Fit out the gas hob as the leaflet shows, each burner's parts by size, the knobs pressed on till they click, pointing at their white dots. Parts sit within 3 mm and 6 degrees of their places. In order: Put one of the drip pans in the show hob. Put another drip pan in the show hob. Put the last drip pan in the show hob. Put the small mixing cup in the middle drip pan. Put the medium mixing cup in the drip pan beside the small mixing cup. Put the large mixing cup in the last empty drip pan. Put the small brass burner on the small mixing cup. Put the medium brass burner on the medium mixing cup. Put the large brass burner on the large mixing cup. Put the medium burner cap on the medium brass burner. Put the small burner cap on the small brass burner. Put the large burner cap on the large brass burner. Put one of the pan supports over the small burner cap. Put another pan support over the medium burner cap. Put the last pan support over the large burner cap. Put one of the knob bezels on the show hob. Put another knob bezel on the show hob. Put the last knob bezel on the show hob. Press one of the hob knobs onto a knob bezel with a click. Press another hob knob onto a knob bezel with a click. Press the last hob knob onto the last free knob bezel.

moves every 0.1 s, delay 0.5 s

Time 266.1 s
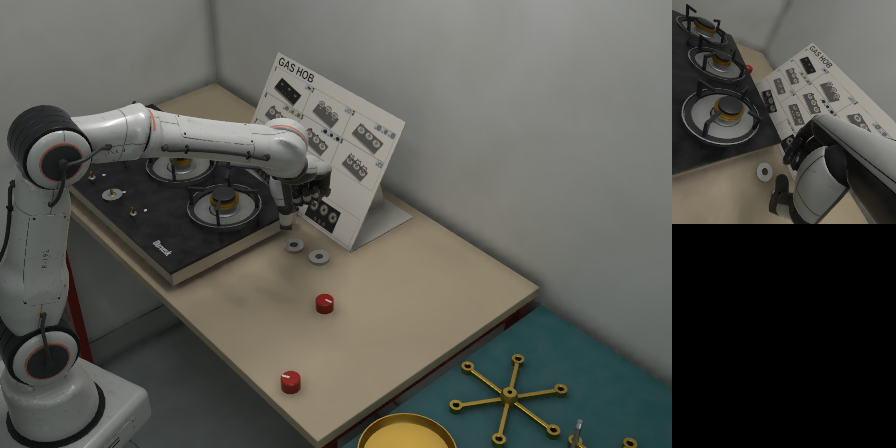C538 R477778603501600499518501598010t524544654i525590656m509562603r486557592l470556583e394679517

R505512499
R502507499
R501504499
R500502499
hold
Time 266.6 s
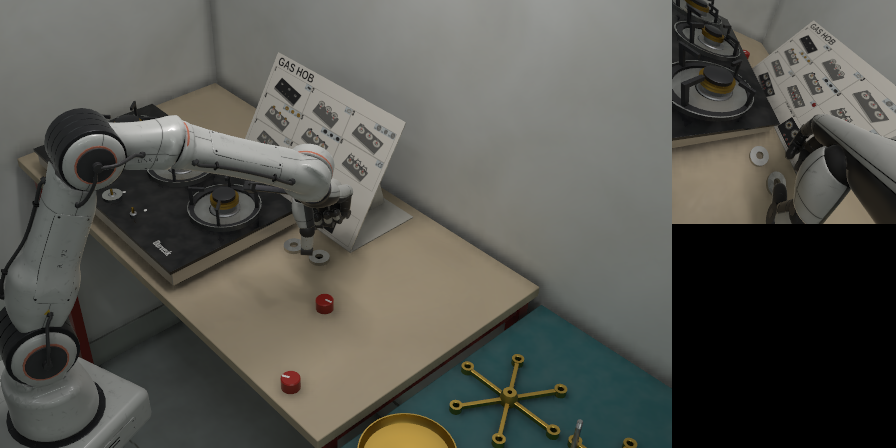C538 R487791602500600499517501598028t523532655i523601656m509561605r486557593l470556584e405683522

hold
R499500500
R499505499
R499511499
R500513499
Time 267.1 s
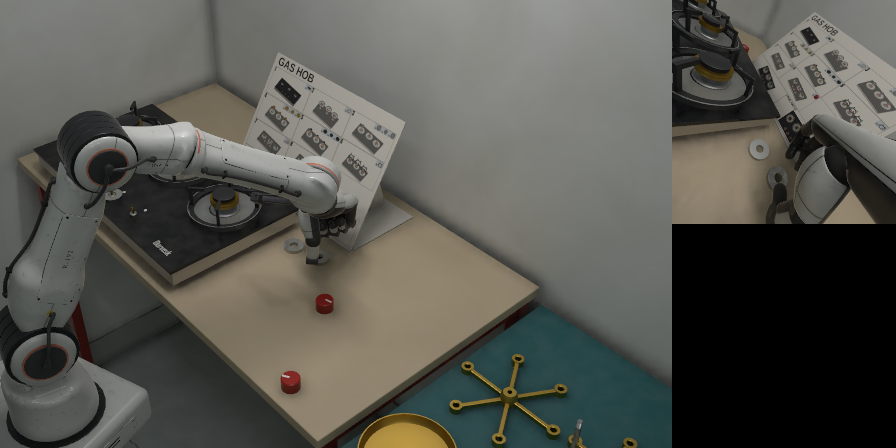C538 R489796601500600499517501598028t523532655i523601656m509561605r486557593l470556584e408684524

R500512499
R499508499
R499504499
hold
R500500500
